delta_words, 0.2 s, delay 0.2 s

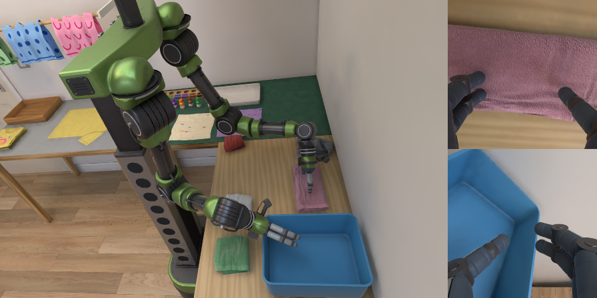R 69 861 504, 86 43 -27, 17 -74 -65, 30, tips 0 -24 146, 12 23 147, -12 23 146. L 196 1019 868, 0 100 0, -6 0 -100, 87, tips 0 53 146, 12 -52 147, -12 -51 147. Base. Camera 1062, -11 66 74, 99 17 0

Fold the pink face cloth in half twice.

R right 0 close 1t500500500i500500500m500500500 L down 17 near 3 tipaway 0 open 1t500500500i500500500m500500500 B500500500
